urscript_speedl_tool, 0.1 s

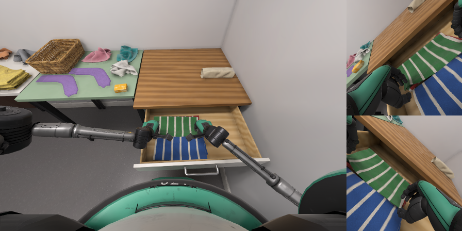R 138 590 289, -1 100 4, -11 -4 99, 26, tips 15 26 124, 21 67 125, 4 67 125, -12 68 122, -28 70 109. L -95 590 285, 1 100 3, -7 3 -100, 27, tips 15 -26 124, 21 -68 125, 4 -68 125, -12 -68 122, -27 -70 109. Base. Head 0 52. Camera 1349, 0 82 57, 100 0 0

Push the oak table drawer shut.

speedl(in_tool([-0.021, 0.027, -0.080, -0.17, -0.01, -0.01]), a=5) # right
rq_move(186) # right
set_thumb([0.000, 0.000, 0.000]) # right
set_index([0.000, 0.000, 0.000]) # right
set_middle([0.000, 0.000, 0.000]) # right
set_ring([0.000, 0.000, 0.000]) # right
set_little([0.000, 0.000, 0.000]) # right
speedl(in_tool([0.004, 0.013, -0.085, 0.04, 0.00, 0.00]), a=5) # left
rq_move(184) # left
set_thumb([0.000, 0.000, 0.000]) # left
set_index([0.000, 0.000, 0.000]) # left
set_middle([0.000, 0.000, 0.000]) # left
set_ring([0.000, 0.000, 0.000]) # left
set_little([0.000, 0.000, 0.000]) # left
set_base([0.000, 0.000, 0.00])
set_head([0.00, 0.00])
